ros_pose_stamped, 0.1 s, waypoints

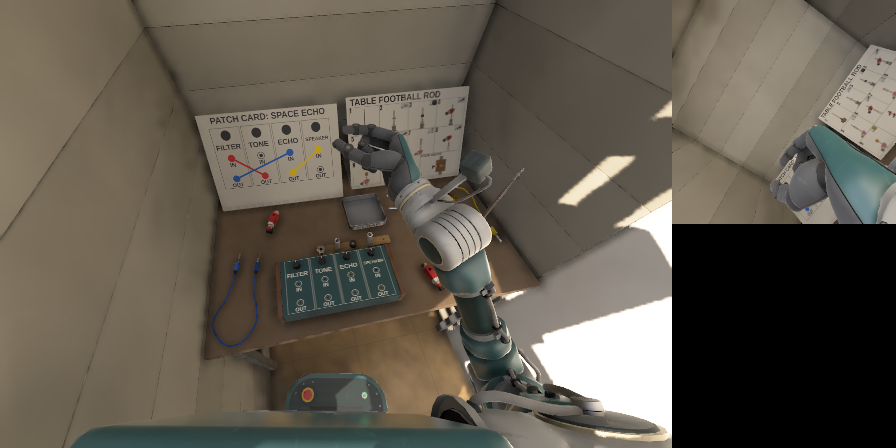R 468 -16 1162, 36 93 11, 93 -36 -1, 13, tips 15 27 124, 15 66 125, 6 44 74, -10 40 66, -22 39 59. Head 0 55. Camera 124 -3 1407, 57 1 -82, 1 -100 0
pose: {position: {x: 0.4677, y: -0.0160, z: 1.1619}, orientation: {x: -0.551, y: -0.372, z: -0.614, w: 0.425}}
gripper: {position: 0.0132}
thumb: {thumb_x: 0.0152, thumb_y: 0.0268, thumb_z: 0.1243}
index: {index_x: 0.0153, index_y: 0.0663, index_z: 0.1253}
middle: {middle_x: 0.0061, middle_y: 0.0438, middle_z: 0.0745}
ring: {ring_x: -0.0102, ring_y: 0.0400, ring_z: 0.0664}
little: {little_x: -0.0217, little_y: 0.0392, little_z: 0.0593}
head: {pan: 0.007, tilt: 0.958}

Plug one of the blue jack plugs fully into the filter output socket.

pose: {position: {x: 0.4669, y: 0.0287, z: 1.1619}, orientation: {x: -0.532, y: -0.399, z: -0.592, w: 0.455}}
gripper: {position: 0.0124}
thumb: {thumb_x: 0.0146, thumb_y: 0.0272, thumb_z: 0.1246}
index: {index_x: 0.0150, index_y: 0.0667, index_z: 0.1253}
middle: {middle_x: 0.0061, middle_y: 0.0439, middle_z: 0.0748}
ring: {ring_x: -0.0102, ring_y: 0.0400, ring_z: 0.0665}
little: {little_x: -0.0215, little_y: 0.0392, little_z: 0.0592}
